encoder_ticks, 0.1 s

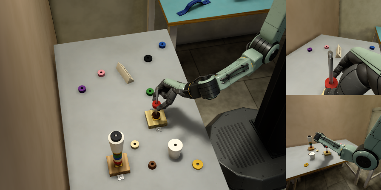R joints -25 8 92 -48 -86 123, 625 61 921, 57 1 -82, 2 -100 1, 15, tips 20 33 149, 20 81 150, 8 53 79, -14 51 70. Torso joints 762. Camera 1012 1035 2228, -20 -61 -77, -95 30 1
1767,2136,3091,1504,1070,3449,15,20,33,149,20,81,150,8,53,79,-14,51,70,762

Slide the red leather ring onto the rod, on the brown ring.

1767,2134,3021,1500,1119,3502,0,21,43,147,22,70,148,8,54,77,-14,51,69,762
